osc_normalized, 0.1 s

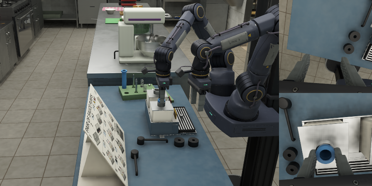R 439 81 171, 0 0 -100, 1 -100 0, 33. L 341 353 270, 0 0 -100, 17 -98 0, 58. Base. Camera 668 1473 820, -8 -91 -40, -100 8 1

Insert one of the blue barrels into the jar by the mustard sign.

[-0.004, -0.002, -0.004, 0.000, 0.000, 0.000, 0.58, 0.000, 0.000, 0.000, 0.000, 0.000, 0.000, -0.06, 0.000, 0.000, 0.000]
